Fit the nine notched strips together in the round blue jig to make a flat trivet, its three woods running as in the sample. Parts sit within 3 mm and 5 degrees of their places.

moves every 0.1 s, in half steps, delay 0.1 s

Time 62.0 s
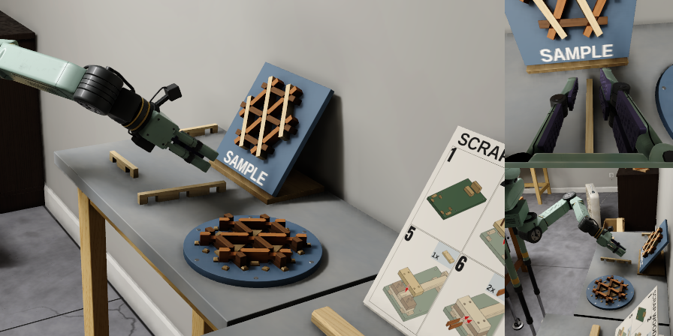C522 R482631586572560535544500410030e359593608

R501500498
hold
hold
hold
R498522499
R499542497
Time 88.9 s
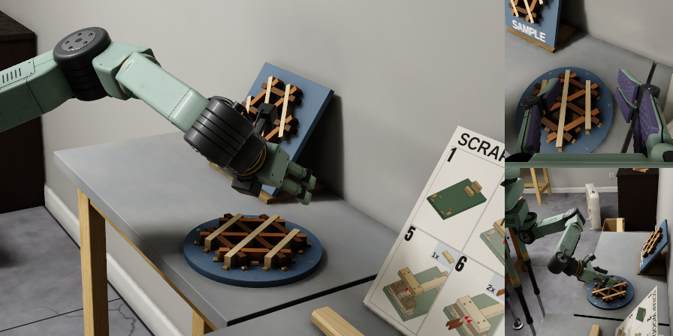C522 R518615518538558572589499454075e439577545

hold
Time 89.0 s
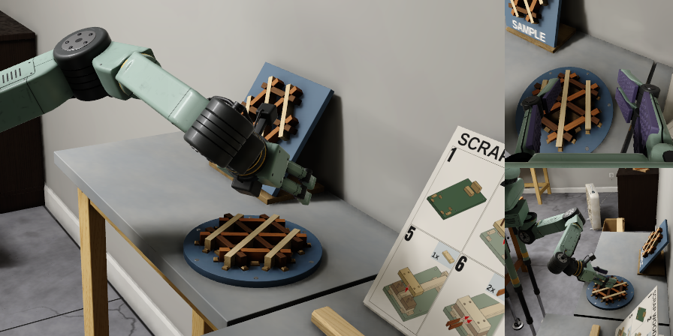C522 R518615518538558572589499454075e439577545

done
